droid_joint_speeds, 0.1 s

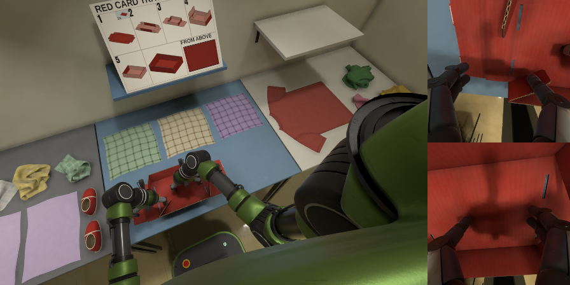R joints -18 -3 87 39 -72 103, 421 -39 18, 0 -1 -100, -5 -100 1, 97, tips 0 -57 146, 12 56 146, -12 57 146. L joints -8 -11 101 34 -89 93, 381 135 51, 1 11 -99, -8 -99 -11, 101, tips 0 59 146, 12 -58 147, -12 -58 147. Torso joints 750. Base. Camera 92 -27 939, 46 -21 -86, -41 -91 0

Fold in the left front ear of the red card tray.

[0.00, -0.01, 0.04, -0.01, -0.02, 0.02, 0.22, 0.000, 0.000, 0.000, 0.000, 0.000, 0.000, 0.000, 0.000, 0.000, -0.03, -0.02, 0.02, 0.00, 0.02, 0.03, 0.20, 0.000, 0.000, 0.000, 0.000, 0.000, 0.000, 0.000, 0.000, 0.000, 0.000, 0.000, 0.000, 0.00]
